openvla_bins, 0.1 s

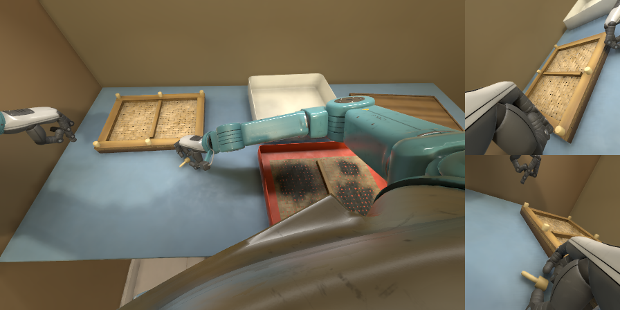R -159 21 594, -34 63 69, -76 -62 20, 17, tips 17 24 106, 17 69 108, 6 43 75. L -467 -48 501, 4 47 88, -41 81 -42, 0, tips 21 -44 80, 17 -46 124, 6 -44 75. Base. Head -26 57. Camera 513, 0 -54 -84

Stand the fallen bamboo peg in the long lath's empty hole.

128 128 128 128 128 128 33 128 130 128 128 126 128 128 128 128 128 128 128 128 128 128 0 128 128 128 128 128 128 128 128 128 128 128 128 128 128
